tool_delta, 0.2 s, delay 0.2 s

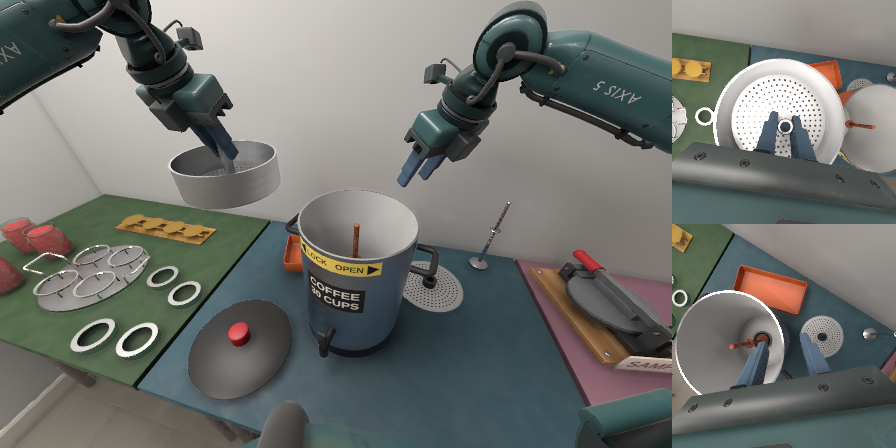R 144 181 396, -21 91 36, 86 -1 52, 44. L -197 140 411, 16 89 42, 93 0 -35, 18. Base. Head -10 36. Camera 543, 0 59 81, 100 0 0

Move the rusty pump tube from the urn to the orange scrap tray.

R511403513511501478494 L499492499501500499483 E500500
